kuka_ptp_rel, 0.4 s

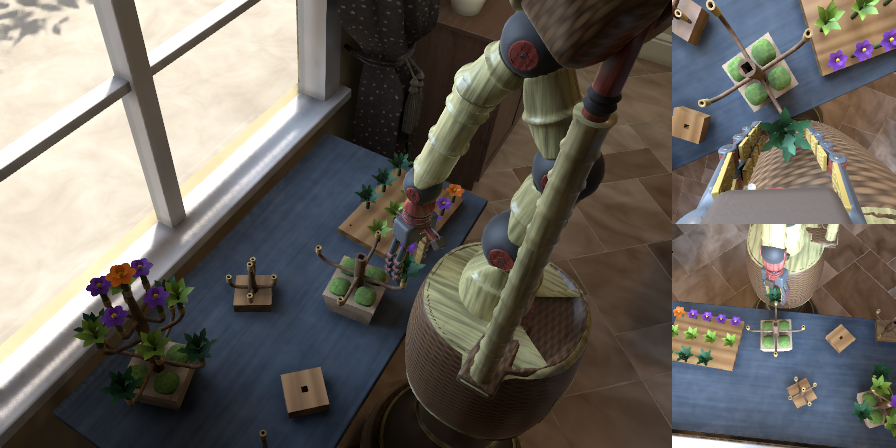R joints 2 -10 29 147 1 14 17, 250 -6 237, 1 0 -100, -33 -94 0, 69. Torso joints 256. Base. Camera -83 839 1390, 36 -56 -75, -82 -56 3

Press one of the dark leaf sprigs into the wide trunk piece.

PTP_REL {A1 0.46, A2 -0.15, A3 2.36, A4 0.43, A5 2.45, A6 -4.05, A7 -2.88}
GRIP(51.3)
SET_torso({t1 -1.8})
